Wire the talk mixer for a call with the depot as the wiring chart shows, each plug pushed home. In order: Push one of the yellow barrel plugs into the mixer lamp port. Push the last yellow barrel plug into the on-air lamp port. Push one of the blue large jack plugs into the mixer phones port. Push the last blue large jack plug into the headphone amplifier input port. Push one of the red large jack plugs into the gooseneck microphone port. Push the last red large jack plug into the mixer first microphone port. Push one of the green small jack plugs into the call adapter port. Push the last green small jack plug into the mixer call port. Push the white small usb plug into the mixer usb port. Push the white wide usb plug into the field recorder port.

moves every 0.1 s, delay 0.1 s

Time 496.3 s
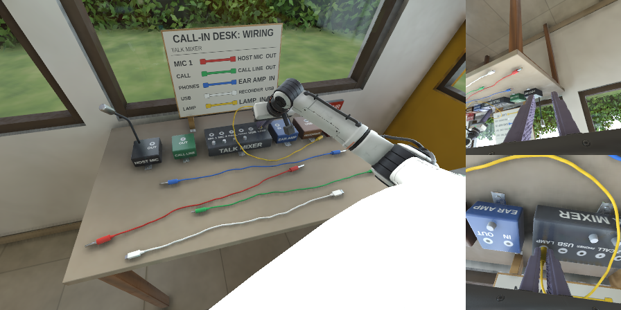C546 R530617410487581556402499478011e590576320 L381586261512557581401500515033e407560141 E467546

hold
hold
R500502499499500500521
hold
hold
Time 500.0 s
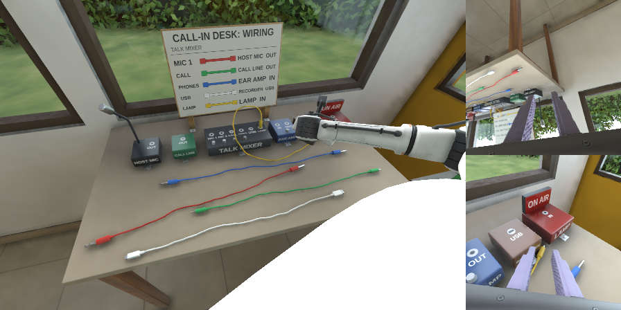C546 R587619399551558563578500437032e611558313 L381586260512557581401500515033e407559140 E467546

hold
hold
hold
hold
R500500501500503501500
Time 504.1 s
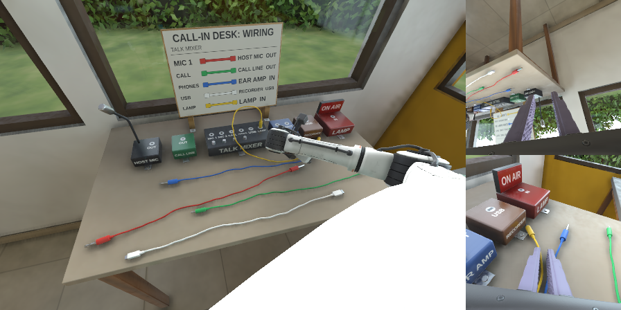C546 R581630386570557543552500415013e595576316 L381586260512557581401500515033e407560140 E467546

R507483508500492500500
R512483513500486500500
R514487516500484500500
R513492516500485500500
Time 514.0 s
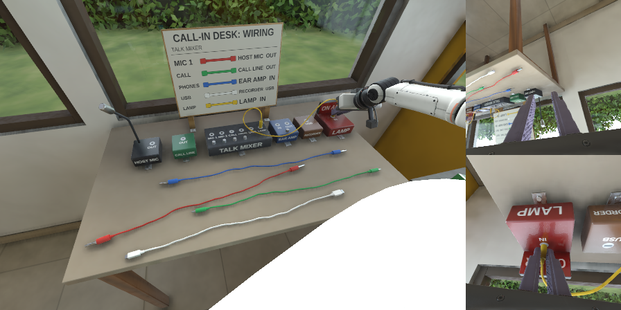C546 R610616429501573569400499502012e616544312 L381586261512557581401500515033e407560141 E467546

R500513497
hold
hold
R500508497
R500503498
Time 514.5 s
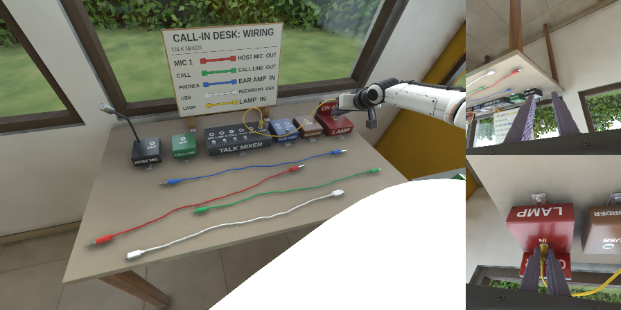C546 R610616429501573569400499502012e616545312 L381586261512557581401500515033e407560141 E467546

R499502498
hold
hold
R500500500500500500500
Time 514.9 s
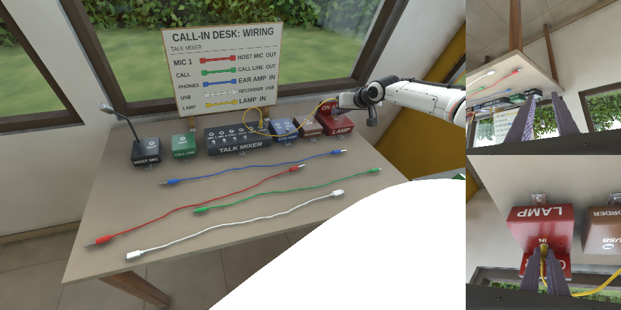C546 R610616429501574567400500502012e616545311 L381585260512557581401500515033e407559141 E467546

hold
hold
hold
R500500500500500500520
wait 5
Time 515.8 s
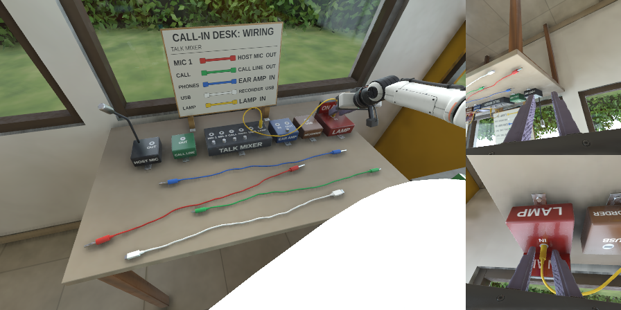C546 R610616429501574567400500502032e616545311 L381585260512557581401500515033e407559141 E467546

R500499498
R500496494499500500500
R500492489
R500485482
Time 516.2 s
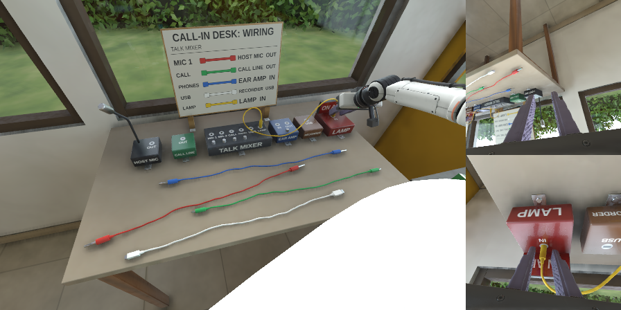C546 R610615427501575567400500502032e617543311 L381585260512557581401500515033e407559140 E467546

R500480472
R499479460500501502500
R495483450500501507500
R490488444500502512500
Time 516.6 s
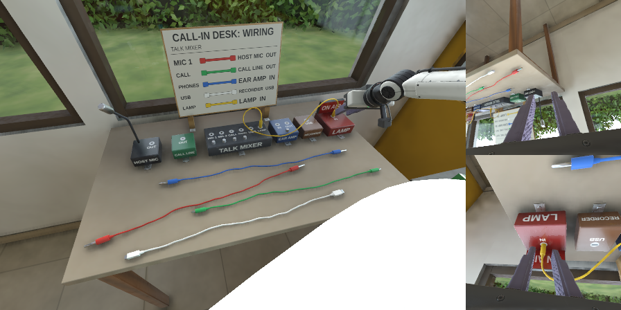C546 R610606413500574567400498503032e620515301 L381585260512557581401500515033e407559140 E467546

R481493446500504517500
R466497455499505520500
R453500465497505522500
R446502475496504522500
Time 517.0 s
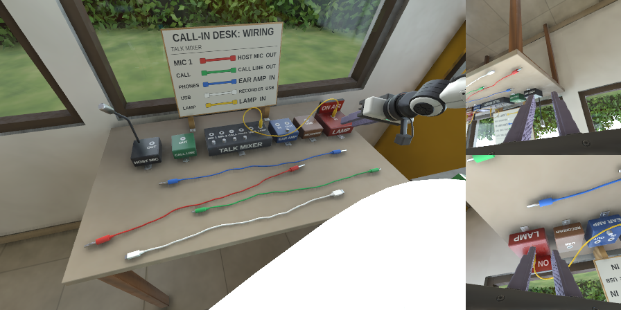C546 R602603393488573567403476508032e622506291 L381585261512557581401500515033e407559141 E467546

R443503481495504522500
R442503483493504522500
R443502483491503521500
R443502484490503520500
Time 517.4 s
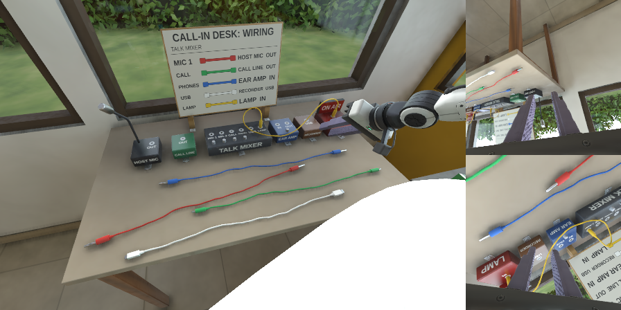C546 R578603383468571563417447518032e625509287 L381585260512557581401500515033e407559141 E467546

R443502484489503520500e497507514
R444501484488503519500e497509515
R444502483486503518500e499518515
R444501484485503518500e500523515
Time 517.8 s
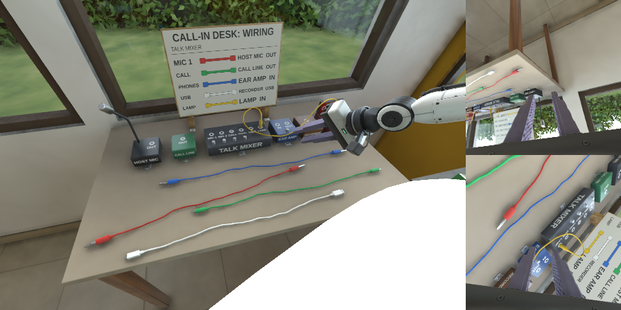C546 R554604376451569553437429533032e623512293 L381585260512557581401500515033e407559141 E467546

R445500485484503517500
R446501485482502515500
R446500485481502514500
R446500485480502513500
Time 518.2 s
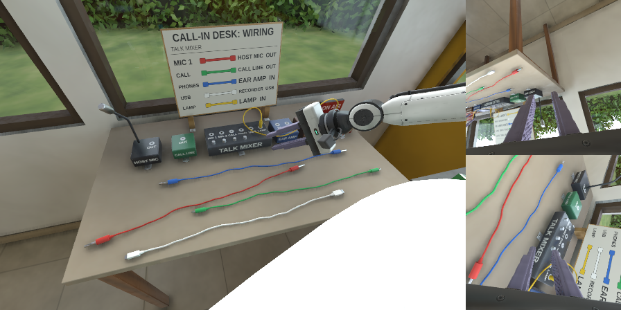C546 R530604369436566539458427554032e623522301 L381585260512557581401500515033e407559141 E467546

R447501486480502512500
R448501486479502510500
R448501486478501508500
R448500487478501507500
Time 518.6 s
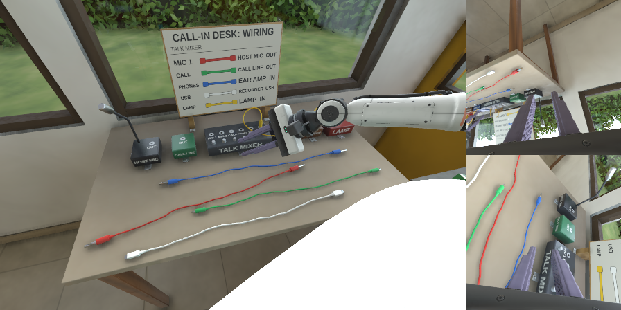C546 R506605363425563520472442577032e617540310 L381585260512557581401500515033e407559141 E467546

R449501487477501506500
R449502487477501504500
R449505487477501502500
R449511487479501500500e453527520
